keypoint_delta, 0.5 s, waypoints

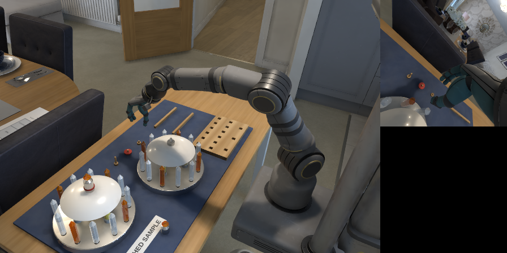R -151 598 851, 1 100 1, -83 0 55, 41, tips 13 12 105, 20 66 106, 6 66 106. Base. Camera 1607, 2 59 81, 100 -4 0

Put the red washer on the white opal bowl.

R444620529503500498493499500t500500500i500500500m500500500 B500500500
